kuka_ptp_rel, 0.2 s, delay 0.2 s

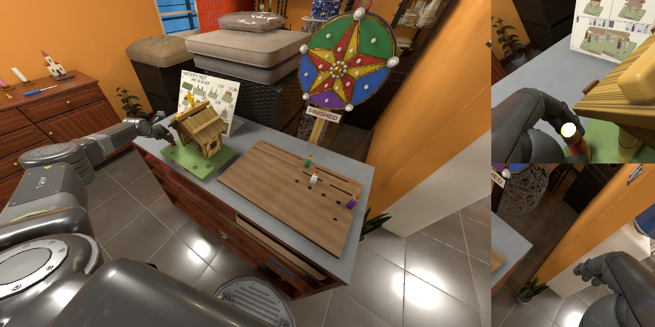R joints 7 118 24 107 -75 77 -144, 382 -396 462, 0 0 -100, 98 -17 0, 96, tips 15 -12 123, 21 106 124, 4 106 125, -13 107 122, -28 104 102. L joints 65 64 -80 47 89 -30 39, 573 627 69, 30 -28 -91, -68 -73 0, 16, tips 15 -32 124, 24 -63 125, 6 -63 125, -10 -43 56, -22 -41 51. Torso joints 334. Base. Head 20 46. Camera 74 28 606, 64 24 -73, 34 -94 0

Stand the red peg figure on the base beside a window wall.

L: PTP_REL {A1 0.50, A2 0.15, A3 -1.22, A4 1.37, A5 -3.71, A6 0.16, A7 3.42}
L: GRIP(1.4)
